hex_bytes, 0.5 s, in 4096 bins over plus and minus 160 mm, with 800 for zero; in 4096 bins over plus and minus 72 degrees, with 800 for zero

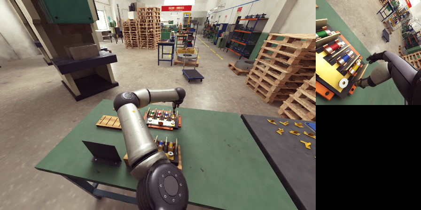R 116 486 565, -2 100 -8, 18 9 98, 64, tips 13 1 105, 20 78 106, 5 78 106, -8 33 55. Base. Head -80 38. Camera 1457, 0 62 79, 100 0 0

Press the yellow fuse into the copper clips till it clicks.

7FB7E06AE80080080021B800800800800800800800800800800800800800800800800800
